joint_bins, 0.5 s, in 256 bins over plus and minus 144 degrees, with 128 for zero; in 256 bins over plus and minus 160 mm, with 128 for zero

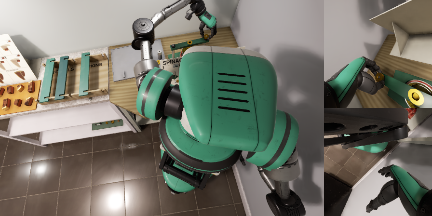R joints -39 37 -23 140 5 -112 3, 37 -255 785, -67 -58 -45, 40 23 -89, 96, tips 15 -12 123, 21 106 124, 4 106 125, -13 107 122, -28 104 102. L joints 101 40 -99 65 131 -73 -72, 572 169 1033, 1 -1 -100, 0 100 -1, 20, tips 18 -30 124, 23 -66 125, 6 -64 124, -10 -43 56, -22 -41 51. Torso joints 294. Base. Camera -212 14 1778, 33 24 -91, 43 -90 -8

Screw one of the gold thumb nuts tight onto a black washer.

128 128 128 128 128 128 128 255 128 128 128 128 128 128 128 128 128 128 128 128 128 128 128 127 126 129 124 129 124 123 12 127 127 127 128 128 128 128 128 128 128 128 128 128 128 128 128 128 128 128
